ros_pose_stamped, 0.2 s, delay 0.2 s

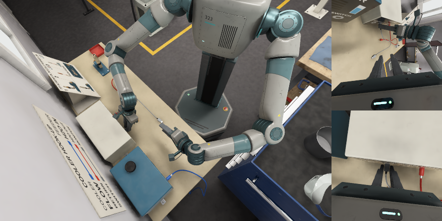R 631 -324 866, 32 -13 -94, -37 -93 0, 22. L 572 -90 993, -32 -81 -50, -19 -46 87, 28. Base. Camera 818 123 1862, -35 -26 -90, -45 89 -7
right_pose: {position: {x: 0.6312, y: -0.3236, z: 0.8655}, orientation: {x: 0.967, y: -0.188, z: 0.171, w: 0.032}}
right_gripper: {position: 0.0218}
left_pose: {position: {x: 0.5716, y: -0.0905, z: 0.9932}, orientation: {x: 0.851, y: -0.165, z: -0.091, w: 0.491}}
left_gripper: {position: 0.0278}
base: {forward: 0.0000, left: 0.0000, turn_left: 0.000}

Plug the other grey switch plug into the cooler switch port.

right_pose: {position: {x: 0.6248, y: -0.3216, z: 0.8727}, orientation: {x: 0.967, y: -0.188, z: 0.170, w: 0.032}}
right_gripper: {position: 0.0288}
left_pose: {position: {x: 0.5736, y: -0.0829, z: 0.9929}, orientation: {x: 0.850, y: -0.176, z: -0.088, w: 0.489}}
left_gripper: {position: 0.0348}
base: {forward: -0.0004, left: 0.0001, turn_left: 0.000}
